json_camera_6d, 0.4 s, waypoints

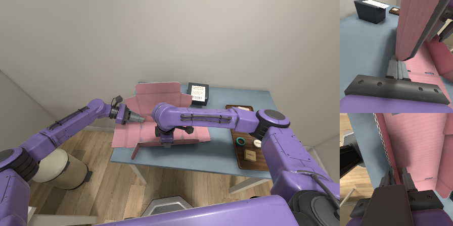R -11 128 635, 1 57 82, -4 -82 57, 34. L -145 28 727, 90 23 36, 4 80 -60, 5. Base. Head -8 53. Camera 634, 0 -60 -80
{"right": {"position": [-0.011, 0.128, 0.635], "rotation": [-0.999, 0.039, -0.016, -0.041, -0.818, 0.574], "gripper": 0.034}, "left": {"position": [-0.145, 0.028, 0.727], "rotation": [0.426, -0.557, -0.713, 0.035, 0.797, -0.602], "gripper": 0.005}, "base": [0.000, 0.000, 0.000], "head": [-0.139, 0.926]}

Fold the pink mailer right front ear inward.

{"right": {"position": [0.079, 0.127, 0.634], "rotation": [-0.981, 0.137, 0.137, -0.037, -0.827, 0.560], "gripper": 0.034}, "left": {"position": [-0.146, 0.028, 0.726], "rotation": [0.427, -0.553, -0.716, 0.035, 0.801, -0.597], "gripper": 0.000}, "base": [0.000, 0.000, 0.000], "head": [-0.139, 0.926]}
